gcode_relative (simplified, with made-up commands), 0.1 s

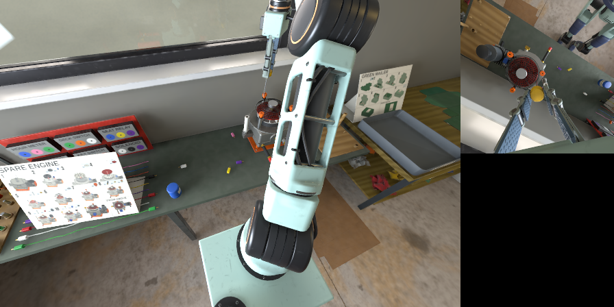R 560 -244 1225, 0 0 -100, -69 72 0, 31. Base. Camera -9 111 1538, 57 -20 -79, -33 -94 0

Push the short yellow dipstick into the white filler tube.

G91 G1 X0.0 Y0.0 Z0.0 A0.0 B0.0 C0.0 S0.0
M100 (base) -0.4 5.6 0.0
